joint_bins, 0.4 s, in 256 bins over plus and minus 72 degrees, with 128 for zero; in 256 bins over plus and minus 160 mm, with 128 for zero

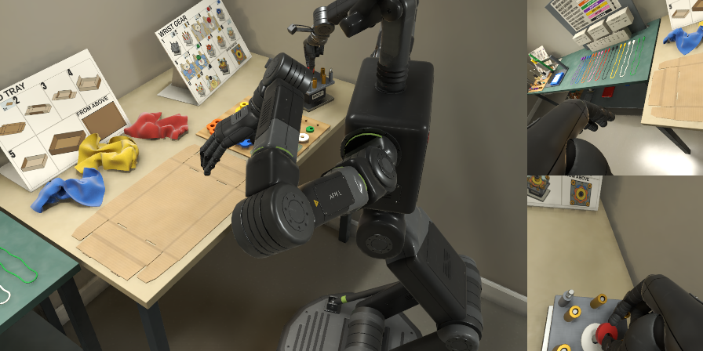R joints 9 115 -45 100 75 -39 83, 307 -654 132, -1 11 -99, 43 -90 -11, 6, tips 13 31 124, 16 59 124, 6 45 63, -10 43 56, -22 42 51. L joints 139 63 -86 140 -78 107 -87, 277 239 387, 0 1 -100, -94 -34 0, 96, tips 15 12 123, 21 -106 124, 4 -106 125, -13 -107 122, -28 -104 102. Torso joints 323. Base. Camera -34 1056 1069, 23 -74 -64, -96 -27 -3

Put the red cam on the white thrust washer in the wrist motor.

127 128 129 128 128 126 129 0 128 128 128 128 128 128 128 128 128 128 128 128 128 128 128 128 128 128 128 128 128 128 255 128 128 128 128 128 128 128 128 128 128 128 128 128 128 128 128 128 128 128
